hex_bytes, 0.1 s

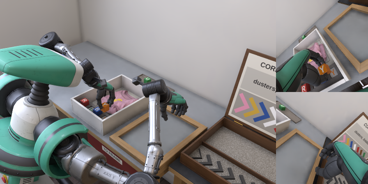R 136 706 895, 7 100 7, 69 -10 72, 34, tips 15 22 125, 21 71 125, 4 71 125, -13 71 121, -28 74 109. L -133 761 1024, -9 99 -9, -70 -12 -70, 26, tips 15 -27 124, 24 -68 125, 6 -68 125, -10 -43 56, -22 -41 51. Base. Camera 873, 1 56 83, 100 -2 0

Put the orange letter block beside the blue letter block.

800800800800800800A6D800800800800800800800800800800800800800800800803825811800800800E3B800800800800800800800800800800800800800800800800800800
